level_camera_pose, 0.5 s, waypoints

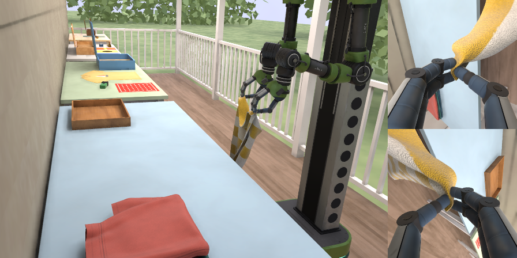R 253 380 1566, -71 71 1, -71 -71 0, 0, tips 0 -11 144, 12 3 146, -12 3 146. L 266 380 1325, -70 71 -3, 71 70 3, 0, tips 0 10 144, 12 -3 146, -12 -1 145. Base. Camera 598, 1 34 94, 100 -4 0
R563595642429571501429429500000t500500500i500500500m500500500 L566595581430571497571570503000t500500500i500500500m500500500 B500500500

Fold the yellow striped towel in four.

R564595641429571501429429500000t500532479i500475485m500474484 L567595581429571497571571503000t500470481i500524485m500524485
